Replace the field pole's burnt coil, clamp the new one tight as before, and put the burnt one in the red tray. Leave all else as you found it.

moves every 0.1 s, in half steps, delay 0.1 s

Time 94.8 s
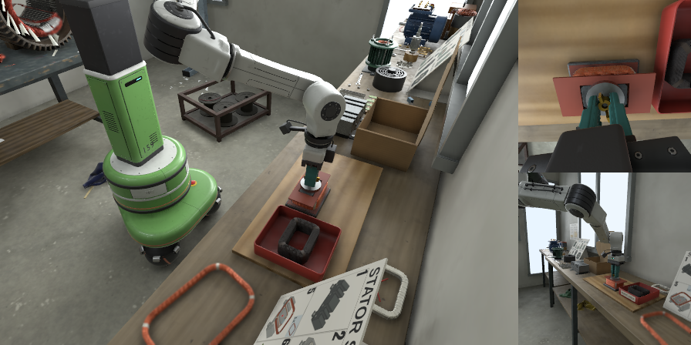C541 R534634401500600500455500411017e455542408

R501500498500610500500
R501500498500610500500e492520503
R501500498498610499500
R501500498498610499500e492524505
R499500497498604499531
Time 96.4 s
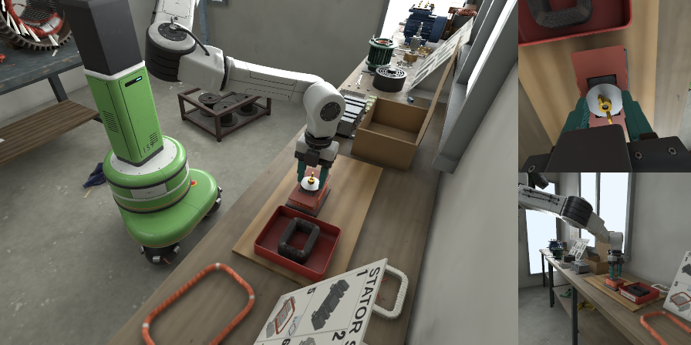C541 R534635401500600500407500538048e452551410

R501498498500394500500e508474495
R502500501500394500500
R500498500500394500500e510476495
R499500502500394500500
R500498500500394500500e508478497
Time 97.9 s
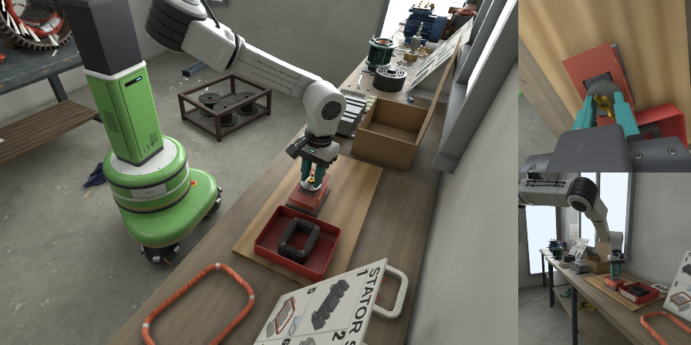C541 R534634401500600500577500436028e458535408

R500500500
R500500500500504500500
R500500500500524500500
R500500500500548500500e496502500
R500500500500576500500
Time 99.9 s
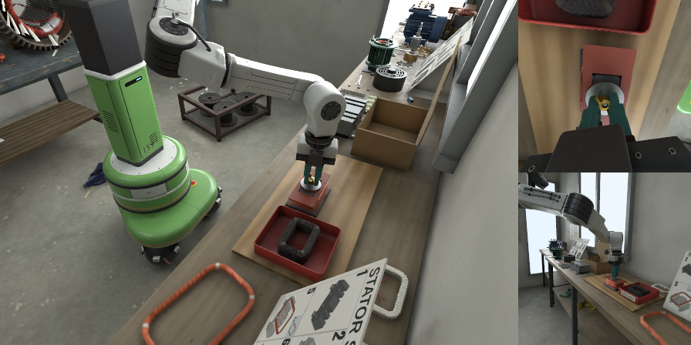C541 R534634402500600500405500530016e453550409

R499500497500518500500
hold
hold
R499498502500494500500
R499498502500476500500e503488497
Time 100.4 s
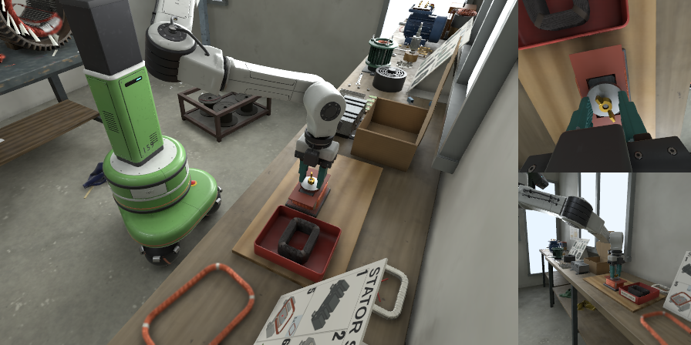C541 R534634401500600500413500549043e452552410

R500500500500452500500
R500500500500422500500e506480496
R500498500500400500500
R500498500500388500500e504474495
R502500501500386500500
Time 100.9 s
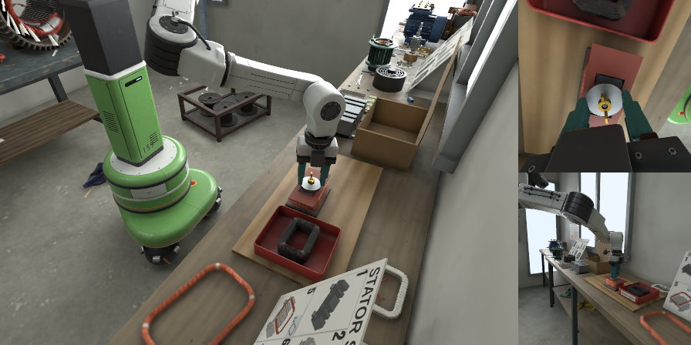C541 R534634401500600500400500497048e453548409

R500500500500386500500e510474495
R499500502500388500500
R500498500500388500500
R500498500500386500500e510478497
R500498500500386500500
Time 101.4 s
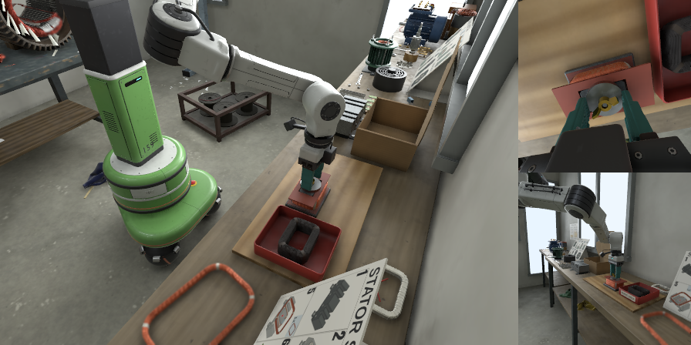C541 R534635401500600500453500412048e455542408

R499500502500386500460
R500500500500386500460e507482498
R500498500500386500460
R498498499500388500500e509482499
R500498500500396500500
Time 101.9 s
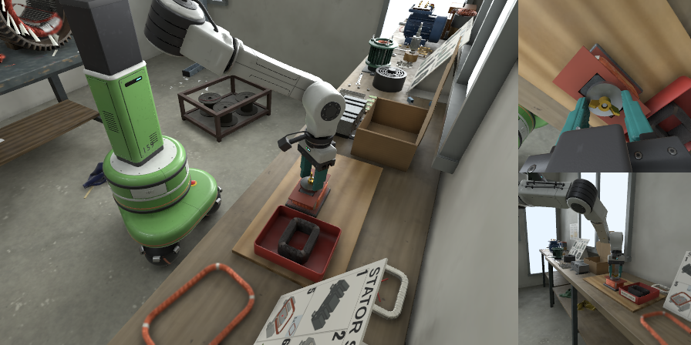C541 R534634401500600500553500415047e458537407

R500500500498432499462
hold
R498500499500496500500
hold
R500498500
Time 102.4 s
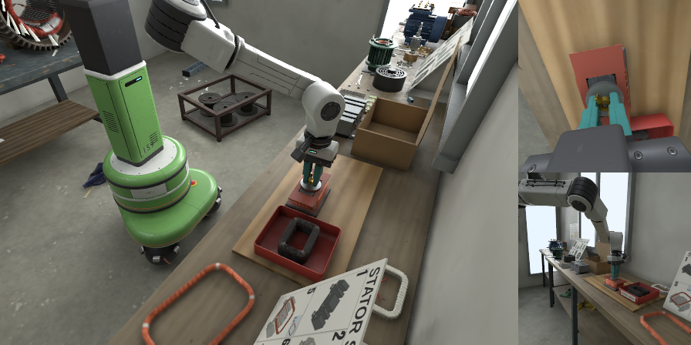C541 R534634401500600500588500452016e458535407

hold
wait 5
R498498499500546500500e498500499
R498498499500594500500
R501498498500612500500e496512500
R501498498500614500500
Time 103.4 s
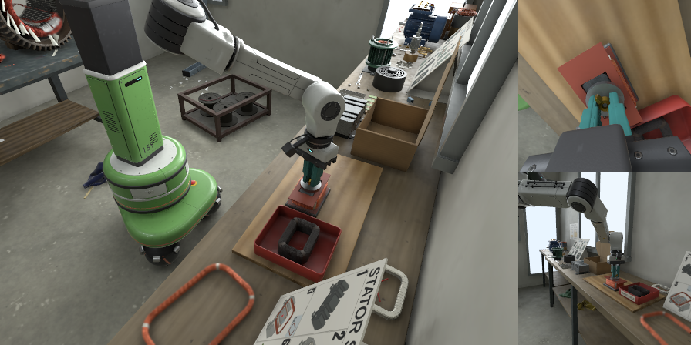C541 R534634401500600500559500419016e458536407

R501498498500614500500e493514502
R501498498500614500500
R501498498500614500500e493514502
R501498498501614498500
R501498498501614498500e489516502
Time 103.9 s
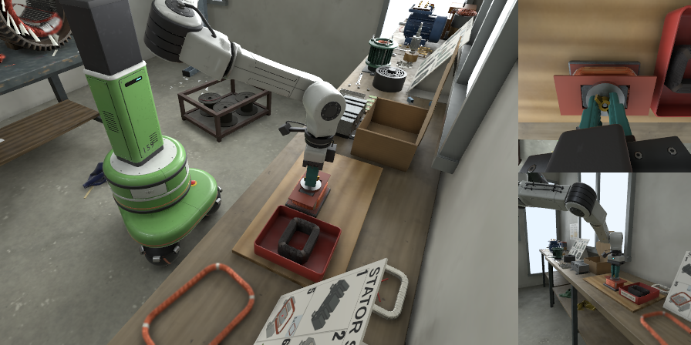C541 R534635401500600500460500408016e456541408

R501498498500614500500
R501498498500614500500
R501498498501614498500e488522504
R499498497499614497500
R499498497498610499532e492518503
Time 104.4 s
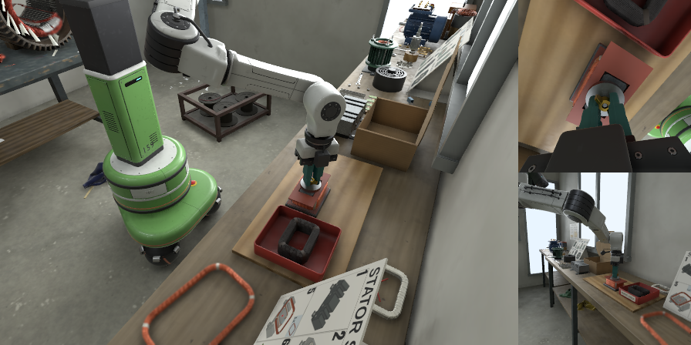C541 R534635401500600500401500489016e454546409

R501498498500590500500
R501498498500566500500
R501498498498536499500
hold
R499498502
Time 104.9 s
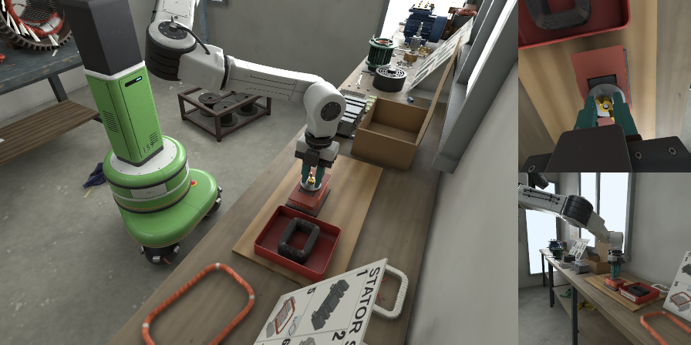C541 R534634401500600500412500548030e453551410

R499500502500496500500
R499500502500476500500
R500500500500452500500e503484497
R500498500500422500500
R500498500500400500500
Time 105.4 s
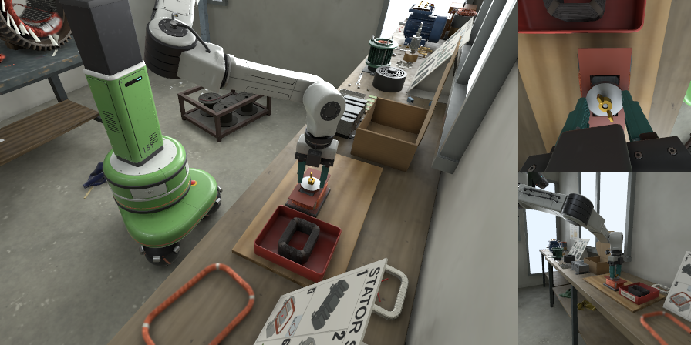C541 R534634401500600499403500525048e453550409

R499500502502388501500e508476495
R500498500500386500500
R500498500500386500500e510474495
R500498500500388500500
R500500500500388500500e510478497
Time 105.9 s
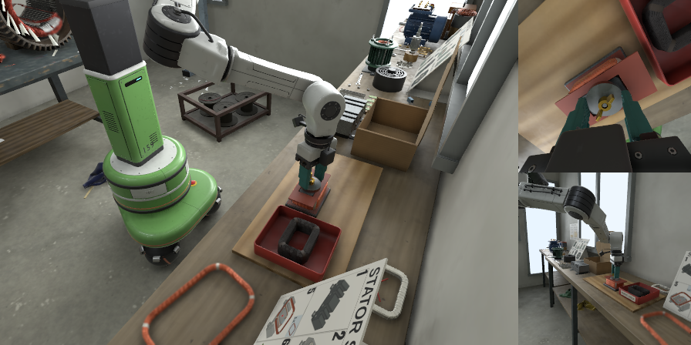C541 R534634401500600500428500430048e455544408

R498500499500386500500
R500498500500386500500e511480498
R499498502499386502460
R500498500500386500460
R498500499500386500460e509484499
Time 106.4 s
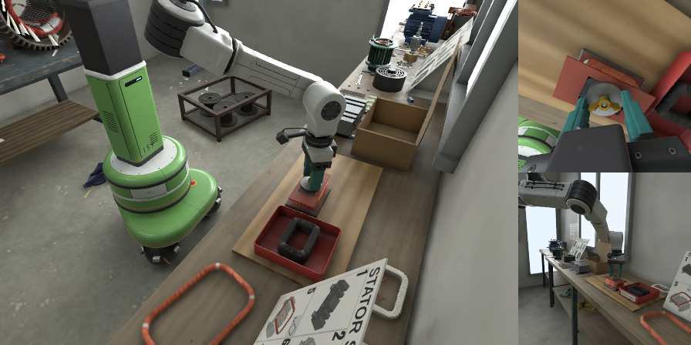C541 R534634401500600500524500403048e457538408

R498500499500388500500
R502498501500394500500
R499500502500432500461e504488500
hold
hold
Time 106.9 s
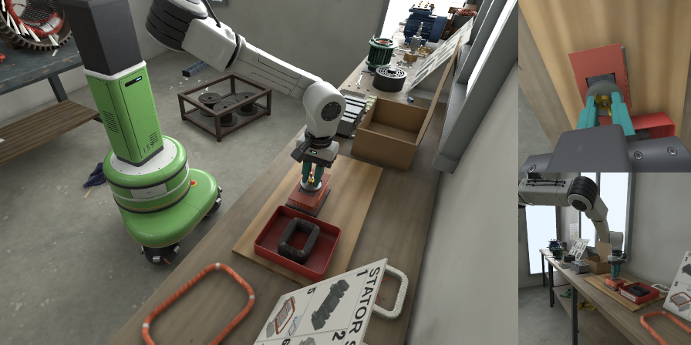C541 R534634401500600500588500452017e459535408

R500498500500504500500
R500498500500524500500
R500498500500548500500
R500498500500576500500
R500498500500598500500e496510500
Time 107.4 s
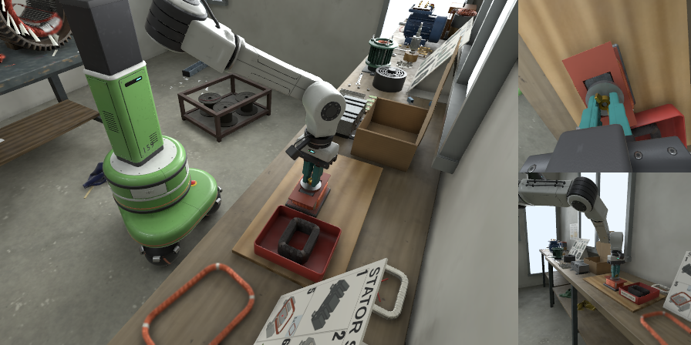C541 R534634401500600500573500432016e458535407

R500498500500608500500
R500498500500610500500e496514500
R501498498500612500500
R501498498500612500500e493518502
R501498498500610500500
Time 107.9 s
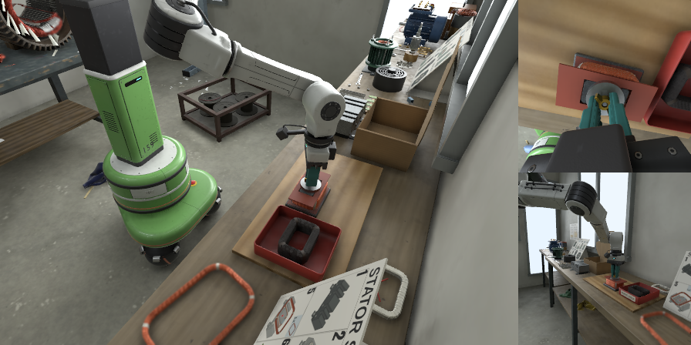C541 R534634401500600500483500402016e456539408

R501498498498610499500e493514502
R501498498498610499500
R501498498500610500500e495518502
R501498496500610500500
R501498496498610499500e492518503
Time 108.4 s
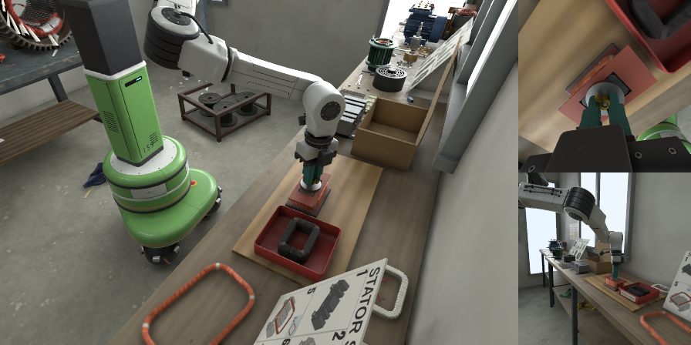C541 R534634402500600500407500462016e454544408

R500498496498612499500
R500498496498606499532e494522504
R500498496498576499500
R499498497498542499500
hold
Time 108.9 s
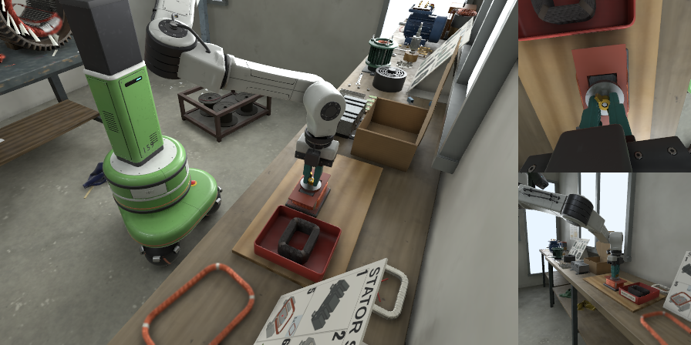C541 R534634401500600500411500545020e453550409

R500500500500504500500
R500500500
hold
hold
hold
hold
